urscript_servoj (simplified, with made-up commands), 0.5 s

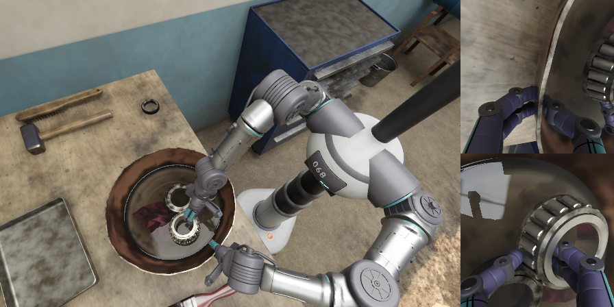R joints 131 -5 6 88 26 -19 -34, 454 -95 78, 41 22 -89, 85 27 46, 14, tips 0 -16 94, 8 9 97, -8 9 97. L joints 98 13 75 62 116 62 -36, 443 5 80, 9 -39 -91, 19 -89 40, 0, tips 0 5 95, 8 -3 96, -8 -4 96. Torso joints 355. Camera 505 15 710, -35 -31 -88, -84 53 14
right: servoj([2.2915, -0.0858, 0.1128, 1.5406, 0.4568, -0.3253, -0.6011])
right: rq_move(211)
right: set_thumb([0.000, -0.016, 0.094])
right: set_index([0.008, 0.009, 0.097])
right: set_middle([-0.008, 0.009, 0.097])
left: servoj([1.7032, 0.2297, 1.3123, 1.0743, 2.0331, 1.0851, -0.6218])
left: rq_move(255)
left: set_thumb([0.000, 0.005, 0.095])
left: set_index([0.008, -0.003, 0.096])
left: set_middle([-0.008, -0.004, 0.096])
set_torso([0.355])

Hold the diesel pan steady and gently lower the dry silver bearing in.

right: servoj([2.2422, -0.0652, 0.1314, 1.5458, 0.4512, -0.2652, -0.6231])
right: rq_move(255)
right: set_thumb([0.000, 0.009, 0.081])
right: set_index([0.008, -0.012, 0.084])
right: set_middle([-0.008, -0.012, 0.084])
left: servoj([1.7046, 0.2306, 1.3121, 1.0784, 2.0327, 1.0833, -0.6188])
left: set_thumb([0.000, -0.019, 0.076])
left: set_index([0.008, 0.015, 0.083])
left: set_middle([-0.008, 0.016, 0.083])
